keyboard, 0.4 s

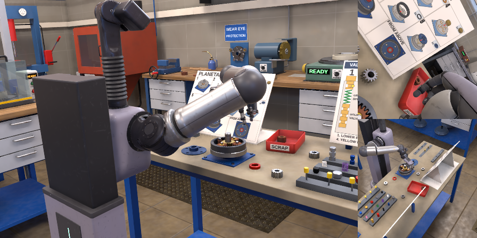R 234 339 1271, 8 99 -7, 67 0 74, 21, tips 12 16 104, 13 63 105, 5 36 62, -8 34 55. Base. Camera 1268, -2 24 97, 100 6 0

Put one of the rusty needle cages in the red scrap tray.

> a78 f16 s9 k2 l3
